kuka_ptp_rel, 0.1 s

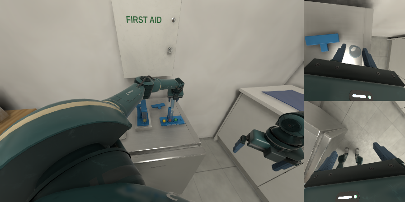R joints 65 11 -60 82 58 -106 40, 512 -32 1005, 8 2 -100, 30 -95 1, 110. L joints 81 38 -101 38 -102 59 -124, 650 490 931, 27 31 -91, 75 -66 0, 50. Torso joints 466. Base. Head 51 36. Camera 85 68 1411, 51 63 -58, 78 -63 0

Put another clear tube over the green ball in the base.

R: PTP_REL {A1 0.01, A2 -0.03, A3 -0.01, A4 -0.06, A5 -0.01, A6 0.02, A7 -0.02}
L: PTP_REL {A1 -0.08, A2 -0.12, A3 0.04, A4 -0.25, A5 0.06, A6 -0.06, A7 -0.13}
